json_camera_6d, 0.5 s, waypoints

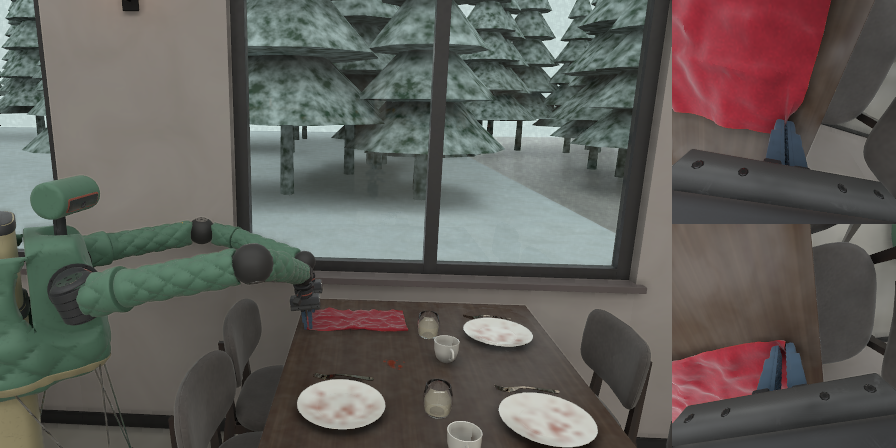R -106 390 1991, 11 97 22, -99 10 5, 8. L -100 354 2147, 13 97 22, -99 12 6, 2. Camera 843, 1 -97 -23
{"right": {"position": [-0.106, 0.390, 1.991], "rotation": [-0.025, 0.225, -0.974, -0.994, 0.100, 0.049], "gripper": 0.008}, "left": {"position": [-0.100, 0.354, 2.147], "rotation": [-0.029, 0.222, -0.975, -0.991, 0.118, 0.056], "gripper": 0.002}}

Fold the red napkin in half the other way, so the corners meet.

{"right": {"position": [-0.104, 0.387, 1.990], "rotation": [-0.025, 0.222, -0.975, -0.993, 0.109, 0.050], "gripper": 0.003}, "left": {"position": [-0.099, 0.350, 2.146], "rotation": [-0.028, 0.222, -0.975, -0.991, 0.119, 0.056], "gripper": 0.002}}
